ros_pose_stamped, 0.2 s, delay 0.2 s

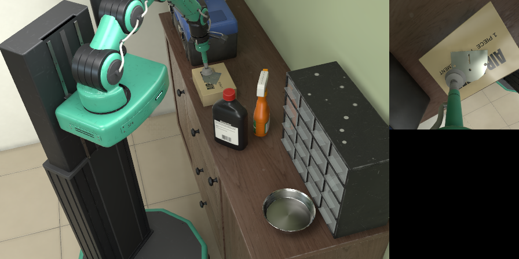R 41 552 48, 2 12 -99, 22 -97 -11, 40. Camera 833 -687 1185, -42 58 -70, 85 51 -8
pose: {position: {x: 0.0407, y: 0.5516, z: 0.0477}, orientation: {x: -0.992, y: -0.110, z: -0.015, w: 0.058}}
gripper: {position: 0.0400}

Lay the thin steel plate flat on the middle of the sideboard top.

pose: {position: {x: 0.0537, y: 0.5414, z: 0.0633}, orientation: {x: -0.992, y: -0.110, z: -0.015, w: 0.058}}
